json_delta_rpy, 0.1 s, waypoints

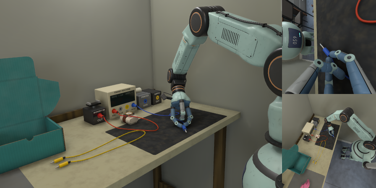R 406 -122 17, -52 48 -71, 52 -48 -71, 15, tips 0 28 102, 10 5 146, -7 4 142. Base. Camera -155 630 391, 71 -66 -24, -69 -73 -5

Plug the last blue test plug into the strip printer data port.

{"arm": {"position": {"x": -0.1, "y": 0.1, "z": 0.3}, "grip": 0.00, "thumb": {"thumb_x": 0.0, "thumb_y": -0.1, "thumb_z": -0.9}, "index": {"index_x": -7.4, "index_y": -0.6, "index_z": -3.0}, "middle": {"middle_x": 6.5, "middle_y": -0.3, "middle_z": -3.2}}, "base": {"forward": -0.3, "left": -0.6, "turn_left": 0.0}}
